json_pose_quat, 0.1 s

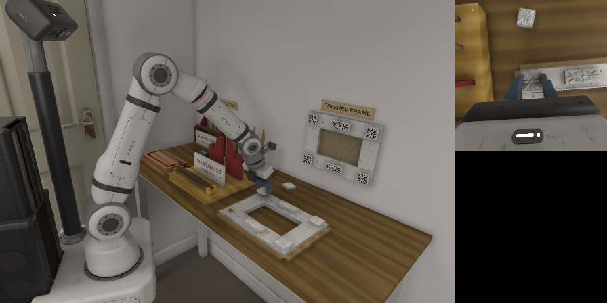R 588 138 50, 39 18 -91, 42 -91 0, 39. Base. Camera 184 -736 564, 26 89 -36, 96 -28 2
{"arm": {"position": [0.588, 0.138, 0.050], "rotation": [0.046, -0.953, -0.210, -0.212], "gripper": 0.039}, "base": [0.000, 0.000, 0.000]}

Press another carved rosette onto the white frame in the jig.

{"arm": {"position": [0.588, 0.139, 0.034], "rotation": [0.046, -0.953, -0.210, -0.213], "gripper": 0.029}}
